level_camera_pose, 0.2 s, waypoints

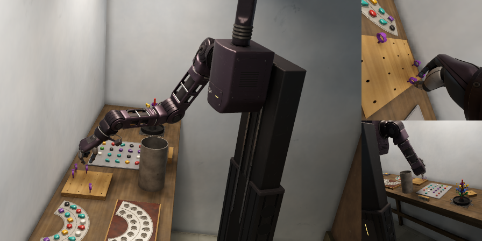R -282 816 1368, -10 98 19, -89 0 -46, 6, tips 12 26 105, 13 52 105, 6 37 62, -8 34 55, -18 33 50. Base. Camera 1740, 4 41 91, 100 -10 0
R430704592490598519411500454006t500500500i500500500m500500500r500500500l500500500 B500500500

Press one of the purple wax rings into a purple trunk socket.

Rr500501500
